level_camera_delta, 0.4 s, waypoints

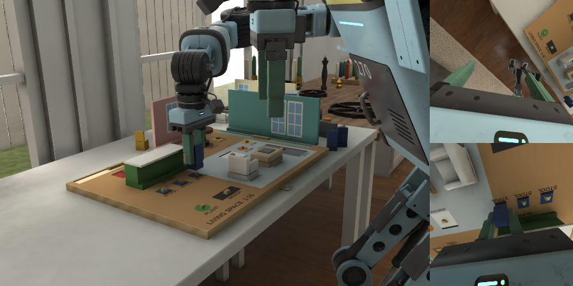R -56 328 952, 0 100 0, -59 0 -81, 27. L 74 124 600, 0 100 -1, 0 1 100, 110. Base. Camera 393, -1 30 95, 100 3 0

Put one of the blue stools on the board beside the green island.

R500504499500500501490 L500500500 B500500500
